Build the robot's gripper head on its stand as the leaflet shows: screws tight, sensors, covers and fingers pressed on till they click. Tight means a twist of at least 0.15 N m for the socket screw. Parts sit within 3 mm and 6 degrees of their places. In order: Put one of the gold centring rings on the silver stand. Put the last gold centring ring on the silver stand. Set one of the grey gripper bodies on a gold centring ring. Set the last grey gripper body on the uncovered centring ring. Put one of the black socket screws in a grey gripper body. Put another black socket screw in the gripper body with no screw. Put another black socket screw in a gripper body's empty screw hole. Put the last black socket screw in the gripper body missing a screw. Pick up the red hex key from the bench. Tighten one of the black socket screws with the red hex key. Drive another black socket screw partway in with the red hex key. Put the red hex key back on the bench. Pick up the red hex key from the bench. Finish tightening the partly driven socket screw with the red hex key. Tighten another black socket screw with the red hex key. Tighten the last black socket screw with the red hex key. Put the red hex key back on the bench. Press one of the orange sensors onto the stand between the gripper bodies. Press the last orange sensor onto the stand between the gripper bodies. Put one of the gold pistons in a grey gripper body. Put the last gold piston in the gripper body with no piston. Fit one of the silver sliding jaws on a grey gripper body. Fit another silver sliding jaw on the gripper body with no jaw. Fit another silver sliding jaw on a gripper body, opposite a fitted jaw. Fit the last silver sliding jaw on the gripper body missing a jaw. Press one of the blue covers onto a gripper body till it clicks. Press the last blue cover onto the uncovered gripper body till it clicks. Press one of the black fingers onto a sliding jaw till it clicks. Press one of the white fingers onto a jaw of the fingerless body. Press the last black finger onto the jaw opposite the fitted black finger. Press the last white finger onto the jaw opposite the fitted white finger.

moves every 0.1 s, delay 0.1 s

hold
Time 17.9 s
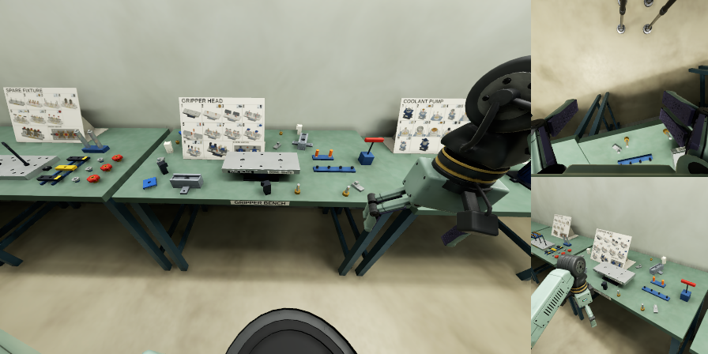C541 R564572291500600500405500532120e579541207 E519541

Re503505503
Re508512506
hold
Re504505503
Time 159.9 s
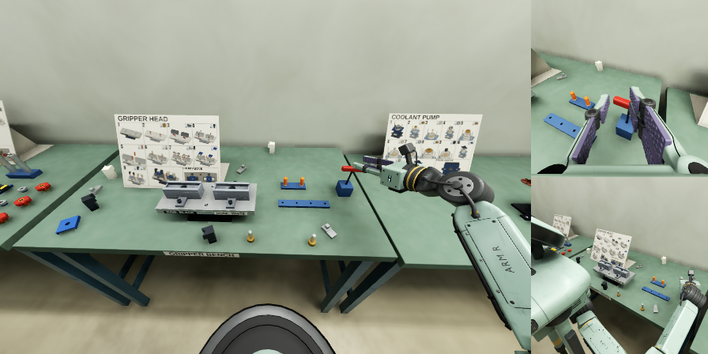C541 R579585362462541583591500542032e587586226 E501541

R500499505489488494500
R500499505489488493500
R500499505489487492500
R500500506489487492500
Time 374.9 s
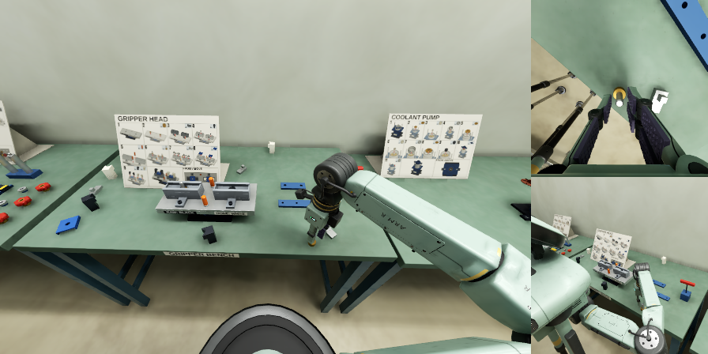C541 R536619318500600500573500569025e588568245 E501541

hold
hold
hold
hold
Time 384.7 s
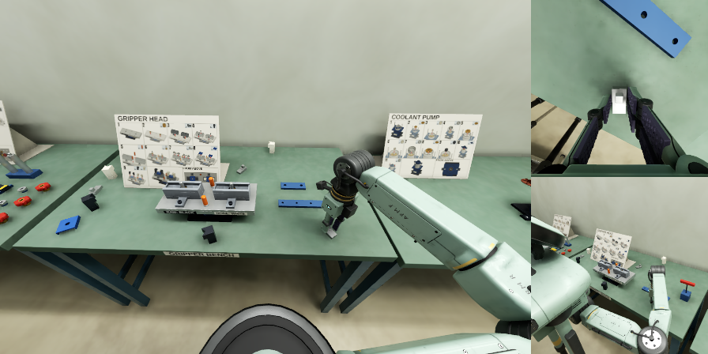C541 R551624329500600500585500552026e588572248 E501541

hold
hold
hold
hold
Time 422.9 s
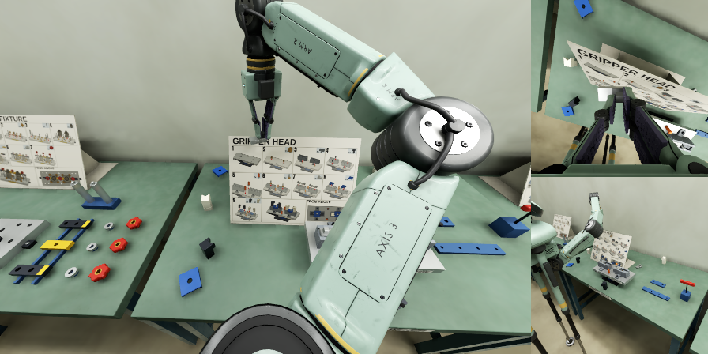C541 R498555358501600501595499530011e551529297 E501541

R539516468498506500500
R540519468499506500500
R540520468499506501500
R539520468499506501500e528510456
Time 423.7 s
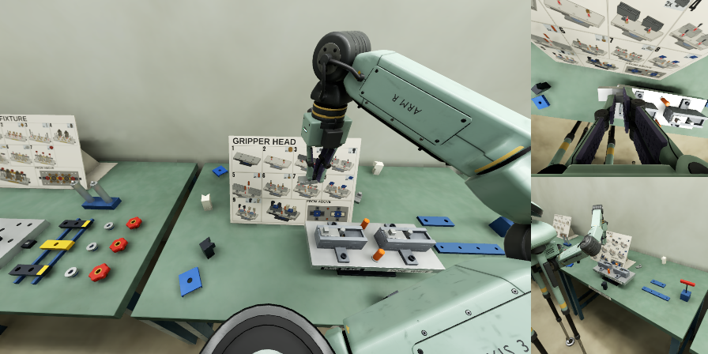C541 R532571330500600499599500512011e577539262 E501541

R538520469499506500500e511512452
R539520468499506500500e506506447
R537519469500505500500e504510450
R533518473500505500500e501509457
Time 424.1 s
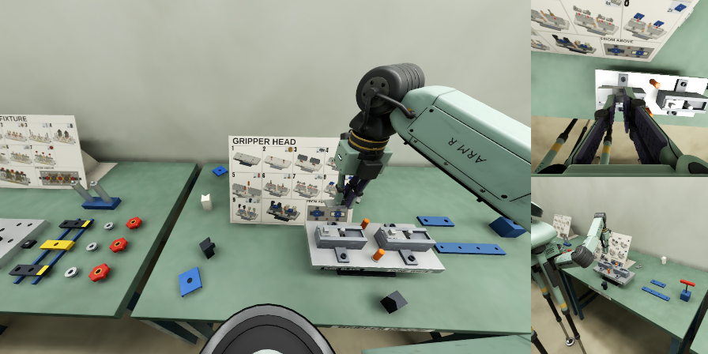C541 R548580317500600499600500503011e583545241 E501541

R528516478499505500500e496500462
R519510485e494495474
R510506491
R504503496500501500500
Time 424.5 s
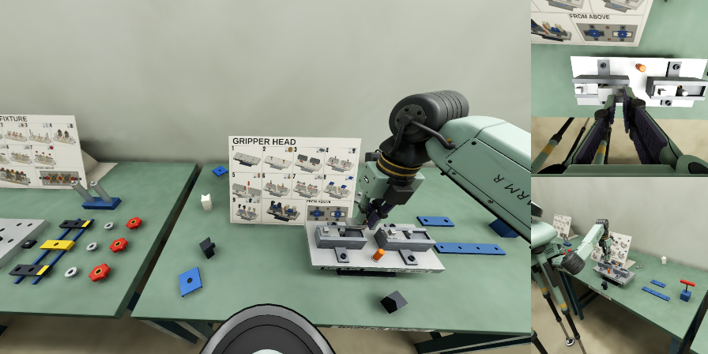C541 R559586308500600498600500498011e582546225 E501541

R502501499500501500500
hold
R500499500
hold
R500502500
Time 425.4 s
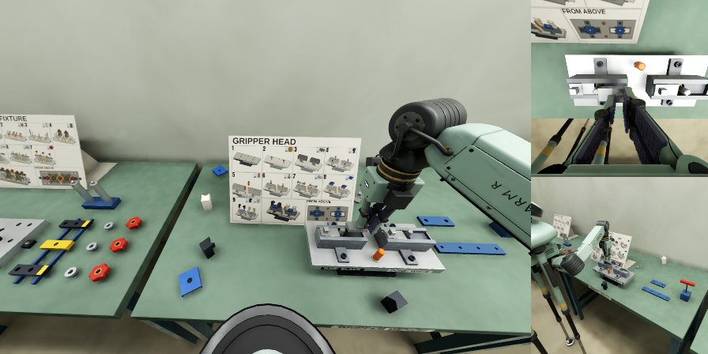C541 R559589308500600497600500496011e582548224 E501541

R500509500
R500509500
R500509500
R500509499
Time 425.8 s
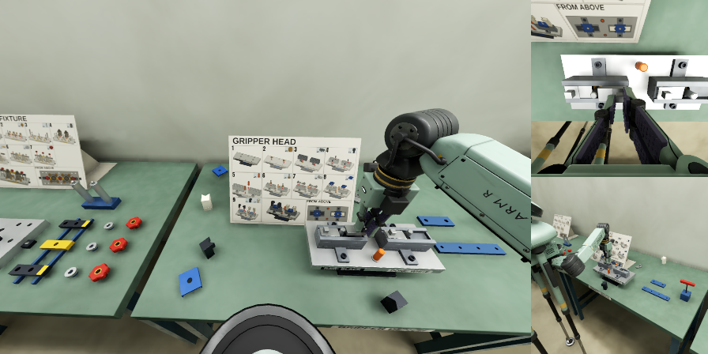C541 R559592308500600497600500496011e582549224 E501541

R500509500
R500510500
hold
hold
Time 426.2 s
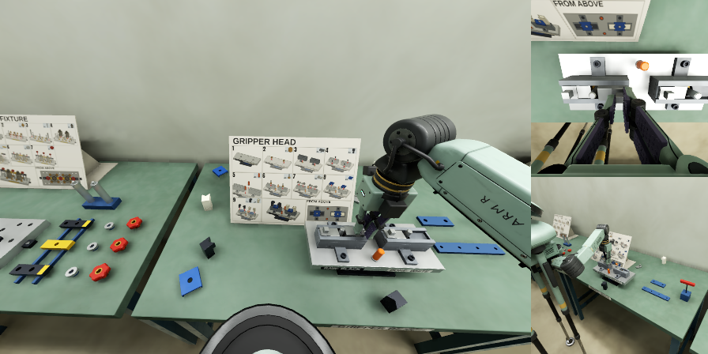C541 R559594307500600498600500496011e583550224 E501541

hold
R500502502
R500497502
R500488501
R500480498
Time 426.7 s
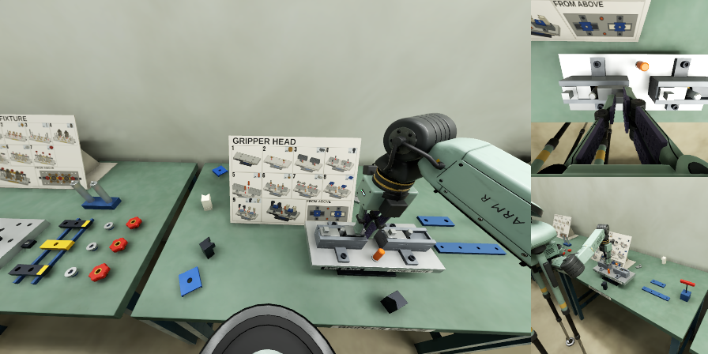C541 R559593307500600497600500496011e582549223 E501541

R500482498
R500488499
R499494500
hold
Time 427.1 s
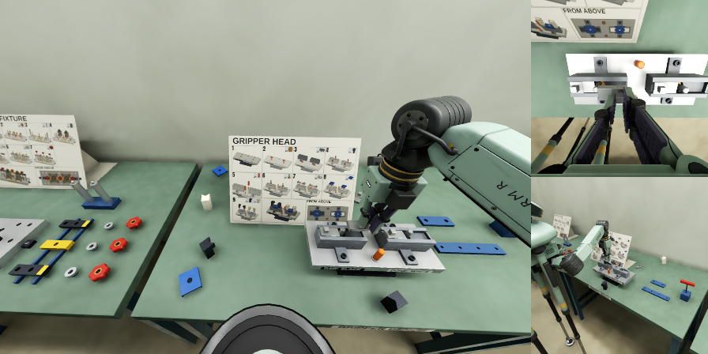C541 R559586307500600497600500496011e581546223 E501541

hold
hold
R501501501497500500500
R501501502493500500500
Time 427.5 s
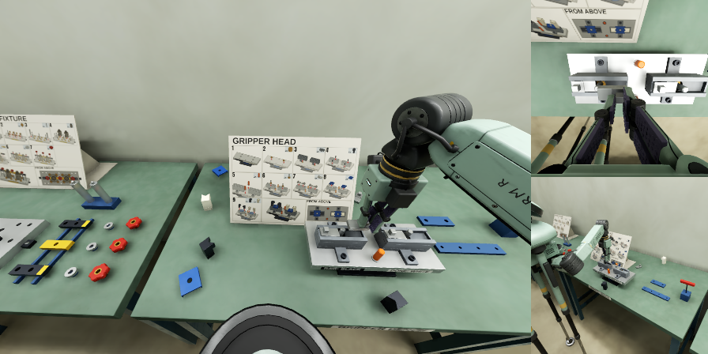C541 R559586307500600497600500496011e581546224 E501541

R500502503491501500500
R500502503492501500500
R500502502495500500500
R500502501496500500500
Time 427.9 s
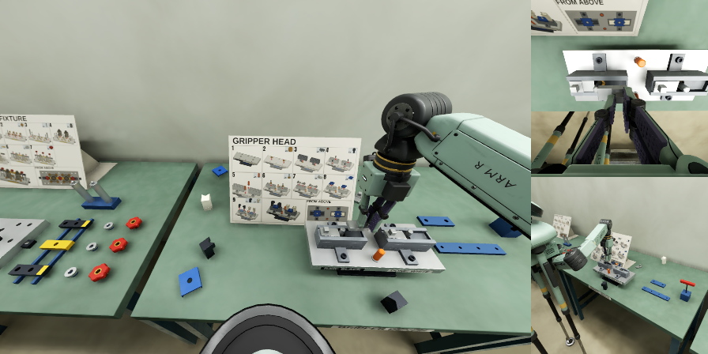C541 R559587308500599485600500496011e581543231 E501541

R500504501
R500506500
R500508499
R500509500
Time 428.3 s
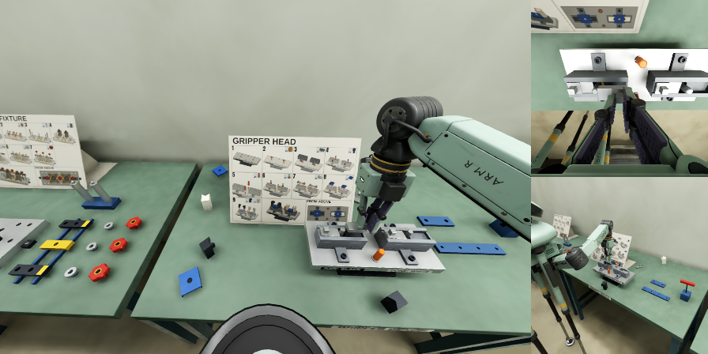C541 R559589308500598483600500496011e582543233 E501541

R500509500
R500509500
R500509500
R500510500
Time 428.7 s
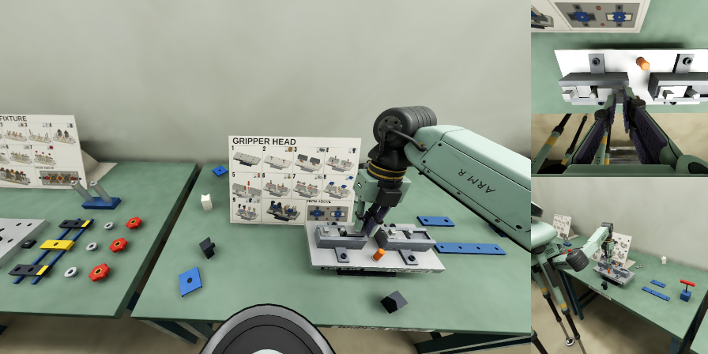C541 R559593308500599483600499496011e582546232 E501541

R500510500
hold
hold
R500505501
R500499500
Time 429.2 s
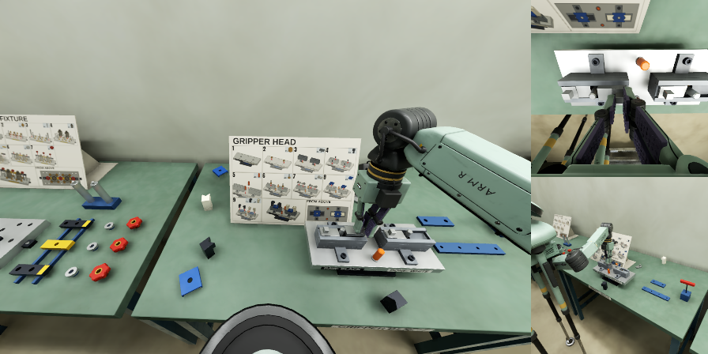C541 R559593309500599484600499495011e583546232 E501541

R500490500
R500482500
R500482499
R500488499
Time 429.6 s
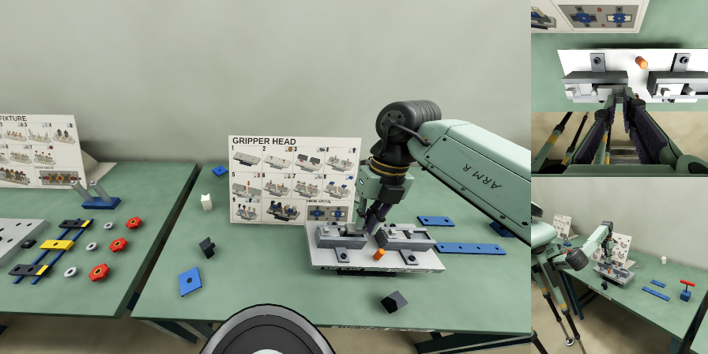C541 R559588308500599483600500496011e581543232 E501541

R500494500
hold
hold
hold
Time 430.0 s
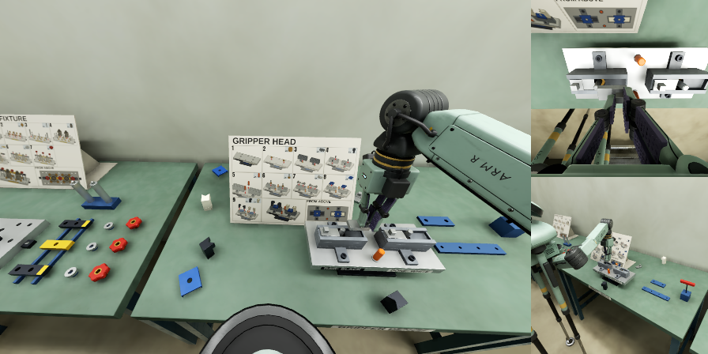C541 R559586308500598483600500496011e581542232 E501541

R500503500499500500500
R500506500498501500500
R500507501498501500500
R500507501
R500508500
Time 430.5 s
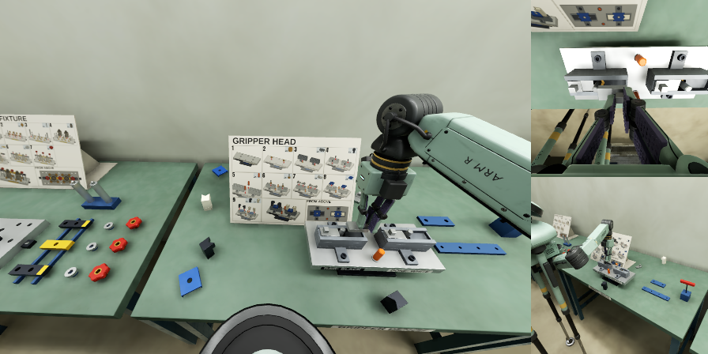C541 R559588308499598480600500495011e581543233 E501541

R500509500
R500509500
R500509500
R500509500
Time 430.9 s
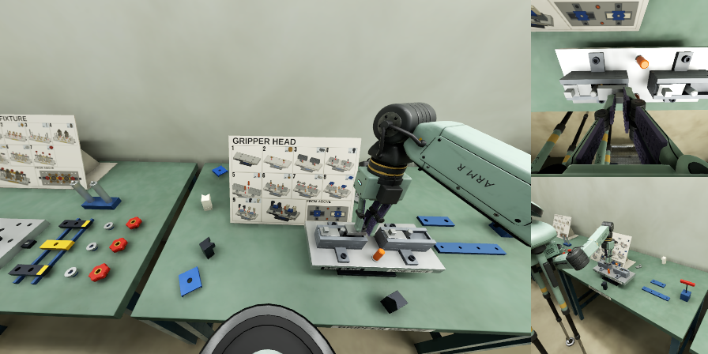C541 R559592308499598480600500495011e582544234 E501541

R500509500
R500507500
hold
hold
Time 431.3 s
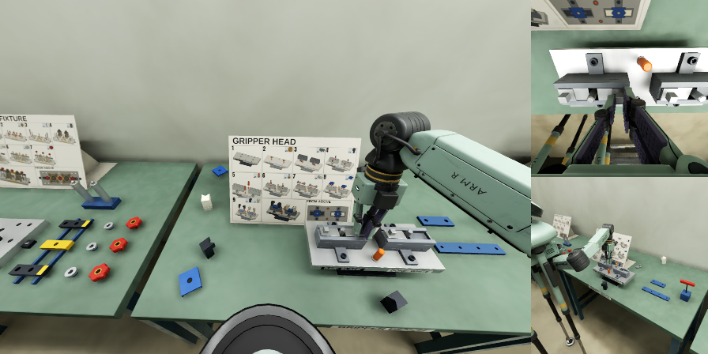C541 R559596308499598480600500495011e583546233 E501541

hold
R500500501500500500511
hold
hold
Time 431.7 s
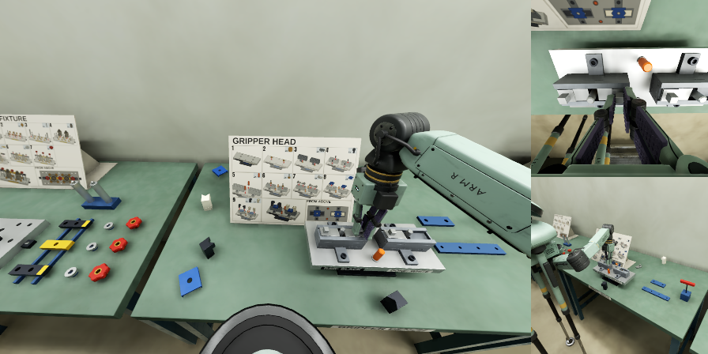C541 R559596308499598480600500495018e583546234 E501541

hold
hold
hold
R500495500
R501489502500498500504
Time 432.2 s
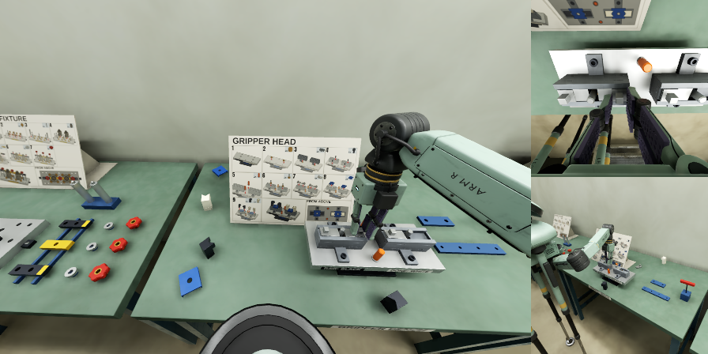C541 R559596308499598480600499495022e583546233 E501541

R505484509501495500500
R510482516502492500500
R515483525502489500500
R519486533503485500500
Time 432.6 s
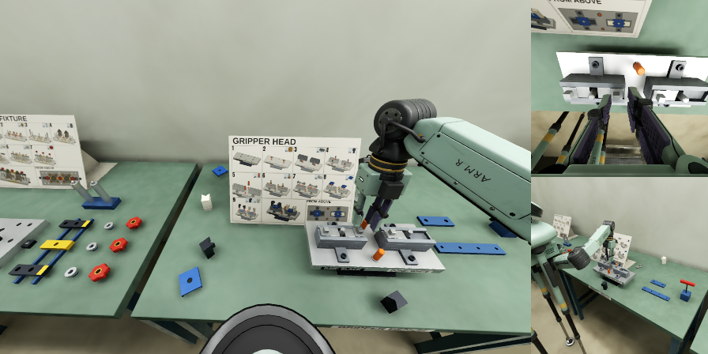C541 R562589313501598482600500504026e582544239 E501541

R522490536503483501500
R523491537504482501500
R523491538504481500500
R522492538504481500500e493490526
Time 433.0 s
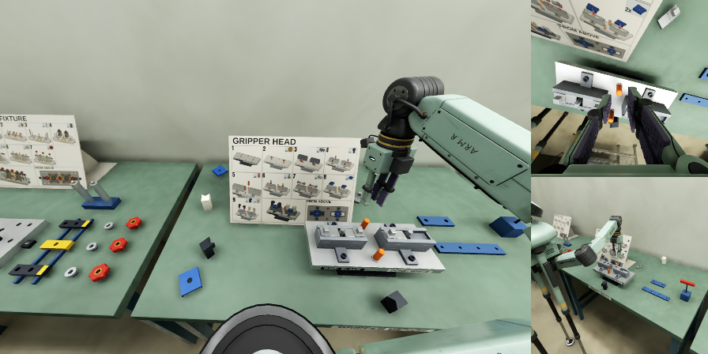C541 R572584329503599487596501529026e582546252 E501541

R522492539504482501500e491488525
R524490539504482501500
R523492538504481501500
R523494538504481501500
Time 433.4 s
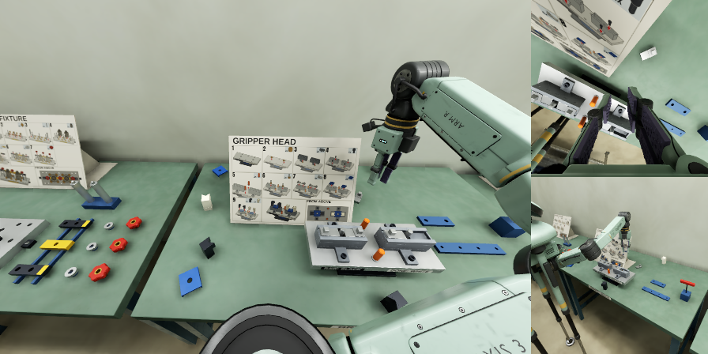C541 R580580343503600492586501550026e580543261 E501541

R522496538504482501500
R521500536503483501500
R518511530503486501500
R514524524503489501500
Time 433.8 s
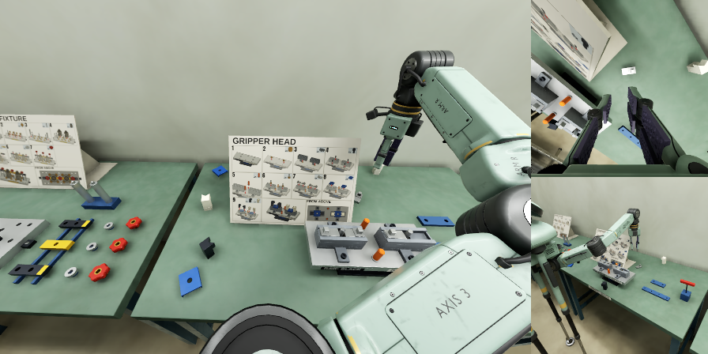C541 R589578359501600497570501572026e576546276 E501541

R509537515502493500500
R506546508501496500500
R503552504501497500500
R502553502
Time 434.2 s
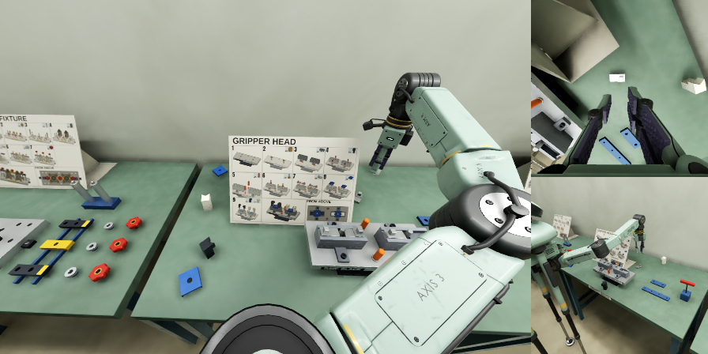C541 R594593366500600499561501579026e576554281 E501541

R501547501
R500539501
R500528500
R500516500
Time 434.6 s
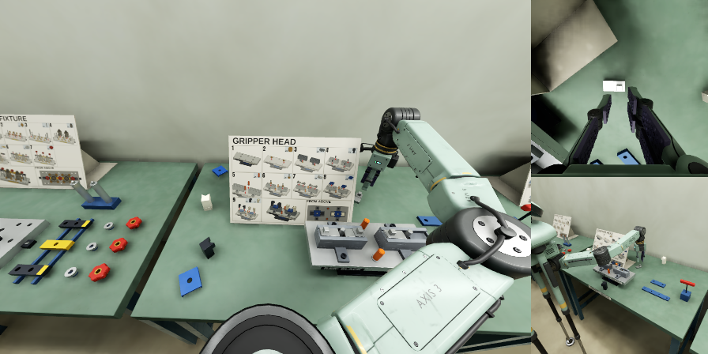C541 R594615367500600500560500580026e580565278 E501541

hold
R500502500
hold
hold
R500504499
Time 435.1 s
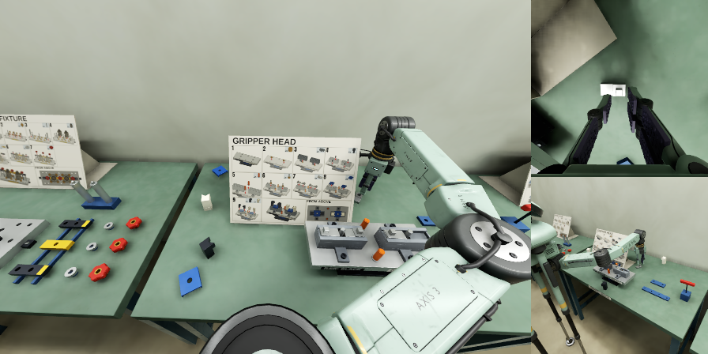C541 R594617367500600500560500580026e580566278 E501541

R500509500
R500511500
R500510500
R500509500
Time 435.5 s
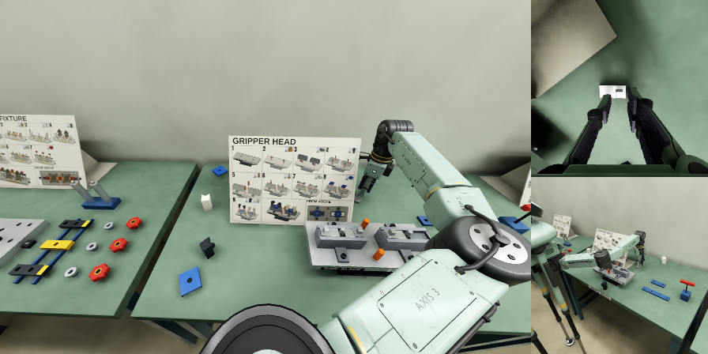C541 R594621367500600500560500580026e581567278 E501541

R500508500
hold
R500501500
R500500500500499500474
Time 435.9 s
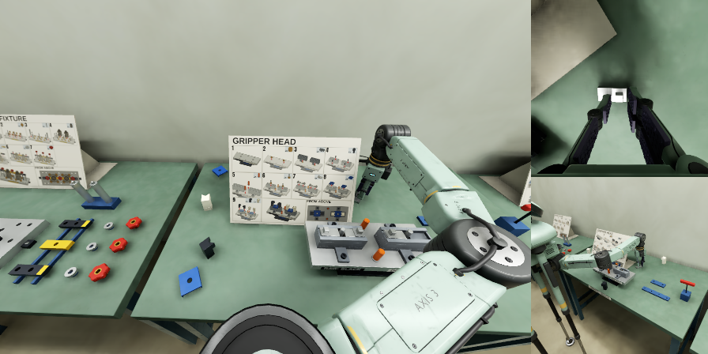C541 R594624367500600500560500580026e581569277 E501541

hold
hold
hold
hold
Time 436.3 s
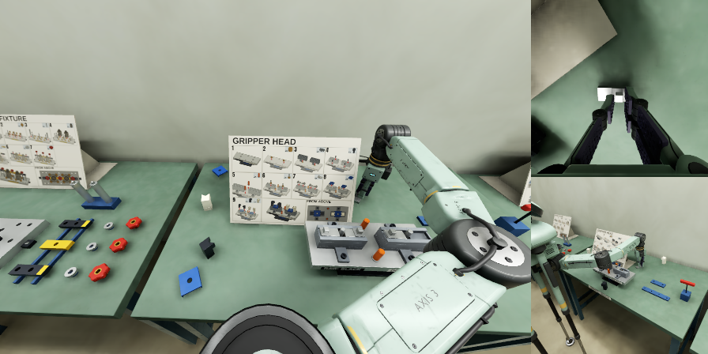C541 R594624367500600500559500581012e581569277 E501541

hold
hold
hold
R500498500
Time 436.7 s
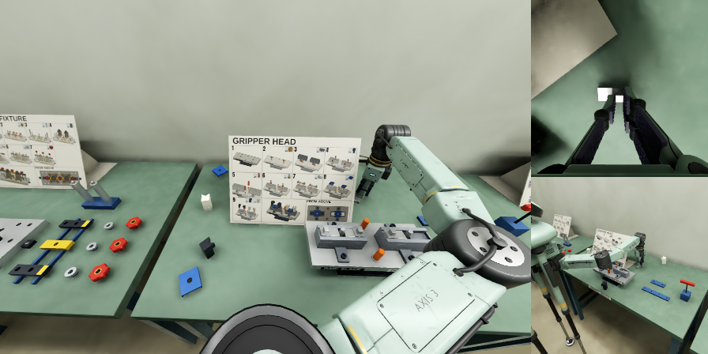C541 R594624367500600500559500581011e581569277 E501541

R500487500
R500477500
R500482500
R499493500
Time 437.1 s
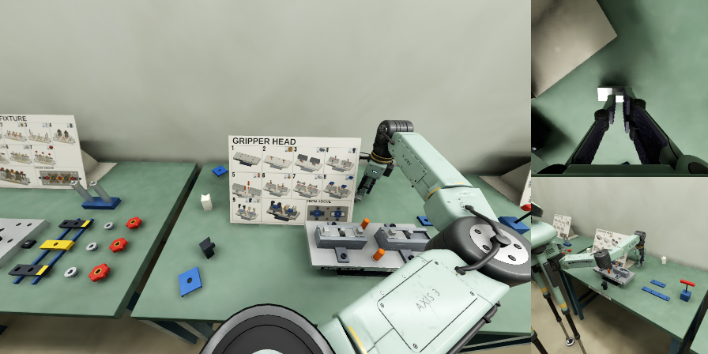C541 R594619367500600500559500581011e580566278 E501541

hold
hold
R501493500
R501485500
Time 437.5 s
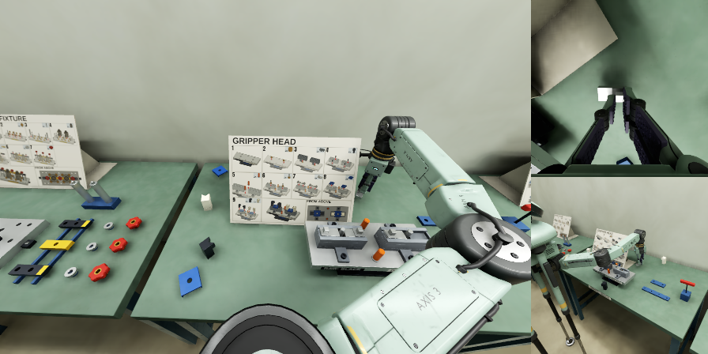C541 R594617367500600500559500581011e580565278 E501541

R500473500
R500463499500501500500
R500453498
R501449496499502500500
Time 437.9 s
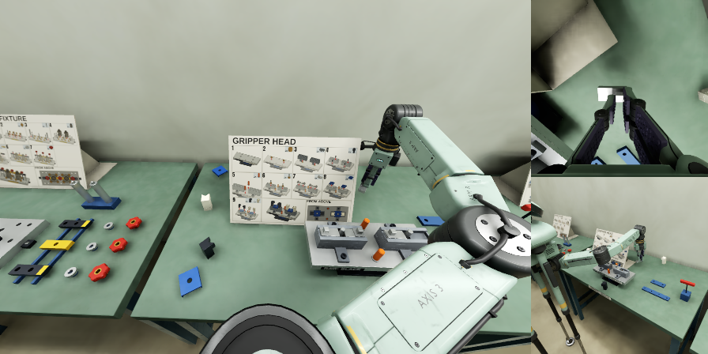C541 R594607367500600500559500580011e579560279 E501541

R501449493499504500500
R501456489500505500500
R502468481500508500500
R503478474500512500500
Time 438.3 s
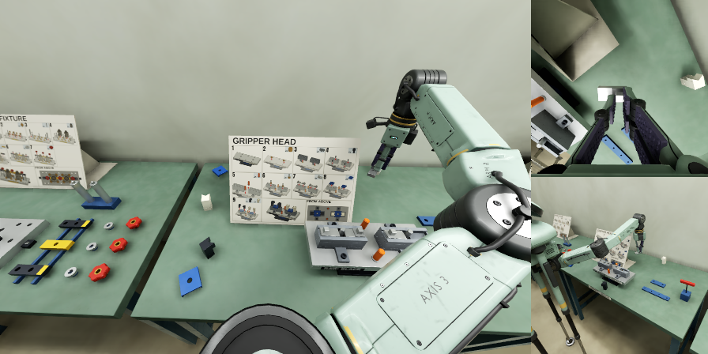C541 R595584363500600500565500576011e576548277 E501541

R504492467499515500500
R505500462499517500500
R505504460499518500500
R505504459499518501500
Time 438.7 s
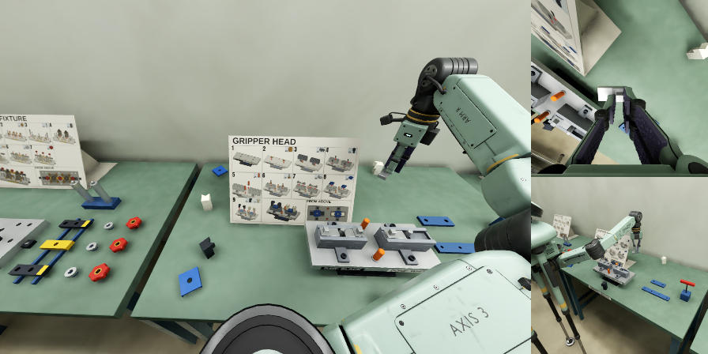C541 R597581348501600500580499560011e581546261 E501541

R505504459499518501500
R505505460500518501500
R506506459499519500500
R505505460499519500500
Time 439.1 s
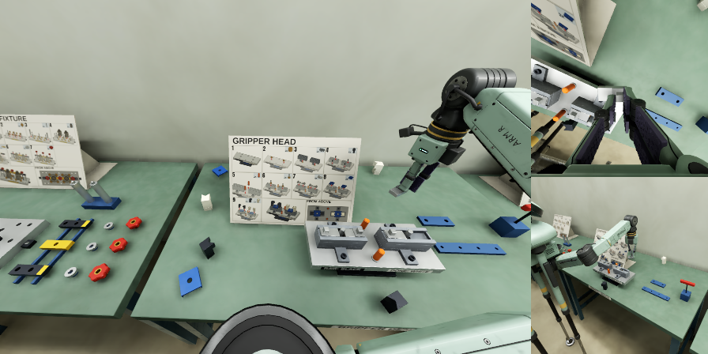C541 R598583332501600499592500539011e583547247 E501541

R505504460499518500500
R505504461499517501500
R505505464499516501500
R504505471500513500500
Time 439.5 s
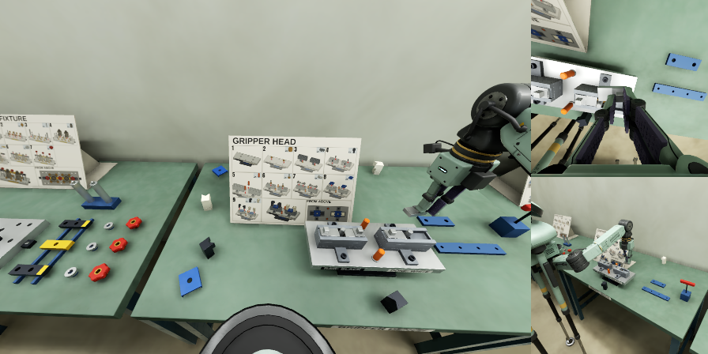C541 R601585315501600498599500512011e583546230 E501541

R502503480500509500500
R501502489500505501500
R501501495499503501500
R501500498499501500500
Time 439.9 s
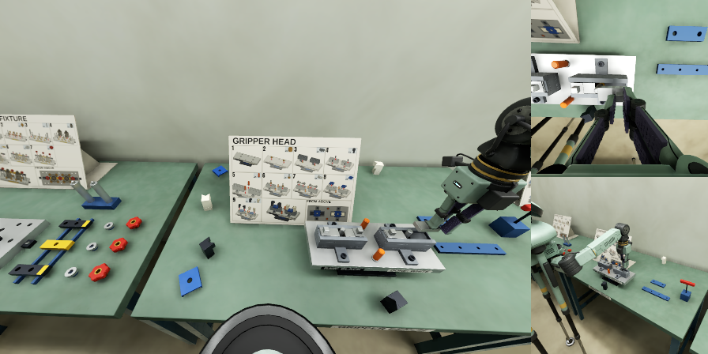C541 R601587306500600499600500498011e581547222 E501541

R500499500
hold
hold
R500502500501500500500
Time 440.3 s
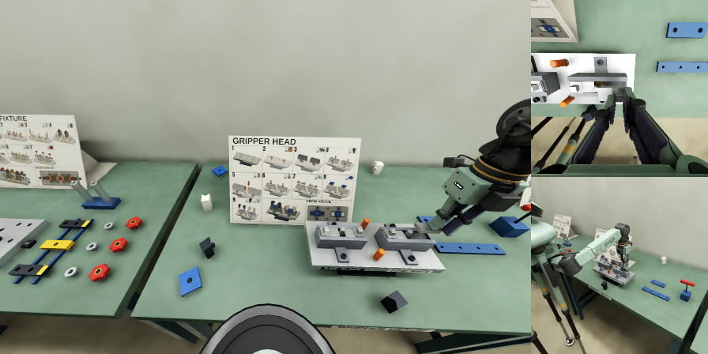C541 R602587305500600498600500497011e581547221 E501541

R499505500502501500500
R499507500
R500507500
R500509500
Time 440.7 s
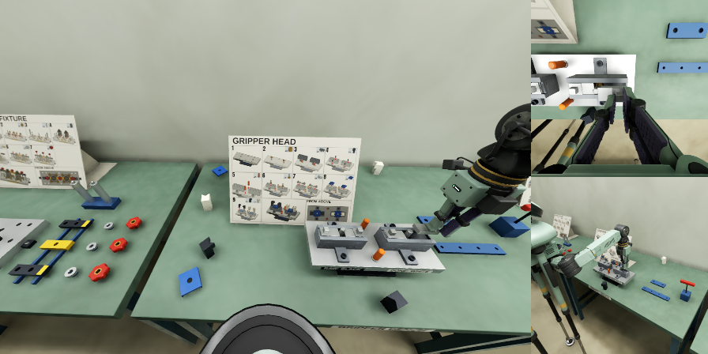C541 R601589305500600499600500496011e581548220 E501541

R500510500
R500509500
R500508500
R500509499
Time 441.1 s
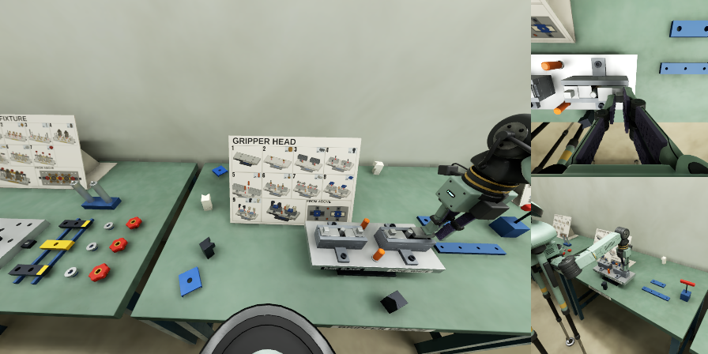C541 R601593306500600499600500496011e582550220 E501541

R500511499e503509499
R500511500
hold
hold
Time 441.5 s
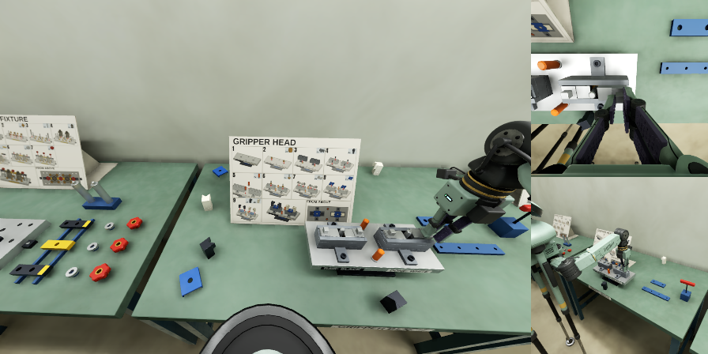C541 R602594305500600501600500496011e582552219 E501541

R500505501
R500499501
R500490501
R500482500
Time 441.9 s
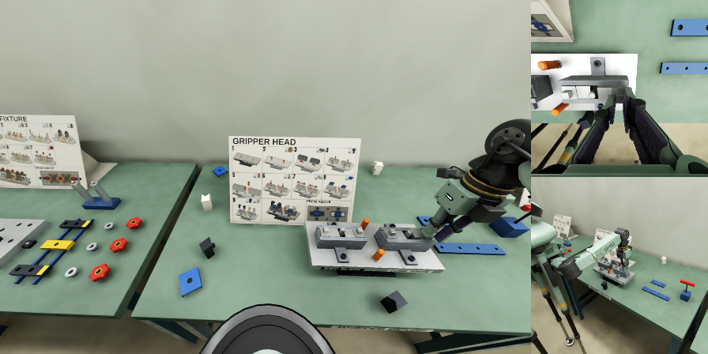C541 R601593305500600499600500496011e582551219 E501541

R500482499
R500487499
hold
R500498500
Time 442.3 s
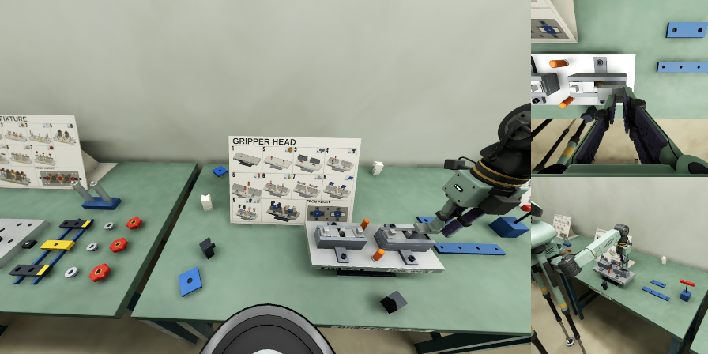C541 R601587305500600499600500496011e581549220 E501541

hold
hold
R500500501497500500500
R500501502494500500500
R500502502492501500500
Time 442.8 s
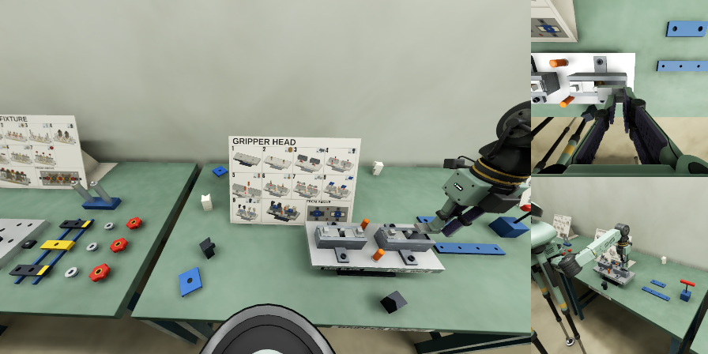C541 R602587305500600496600500496011e581548221 E501541

R500502502492501500500
R500501501494500500500
R500501501497500500500
R500504500
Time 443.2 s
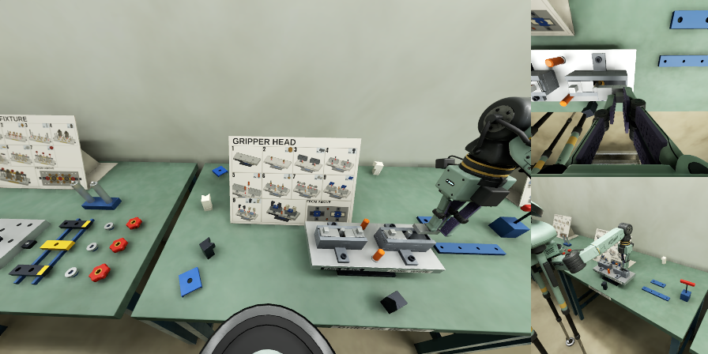C541 R602588306500599487600500495011e582546228 E501541

R500507500
R500509500
R500509500
R500509500
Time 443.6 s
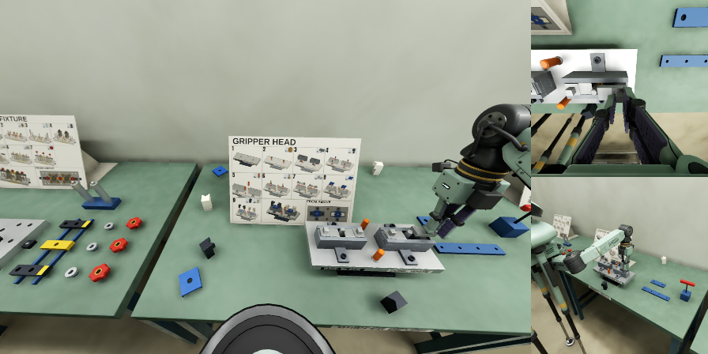C541 R602592306499599486600500495011e582547228 E501541

R500508500
R500509500
R500510500
R500507500
